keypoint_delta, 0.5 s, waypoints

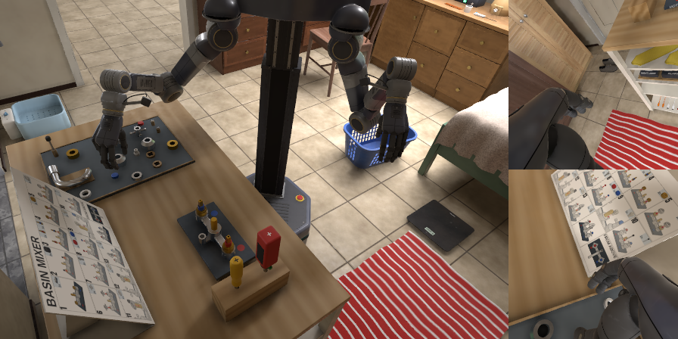R -395 735 791, 1 100 -1, -20 0 -98, 55, tips 15 12 124, 23 82 125, 6 82 125, -10 41 66, -21 39 59. L 430 677 824, 0 100 0, 13 0 99, 96, tips 15 12 123, 21 -106 124, 4 -106 125, -13 -107 122, -28 -104 102. Base. Camera 1693, 3 70 72, 100 -4 0

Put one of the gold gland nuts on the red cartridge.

R326522597537499486457500518t500500500i500500500m500500500r500500500l500500500 L500500500
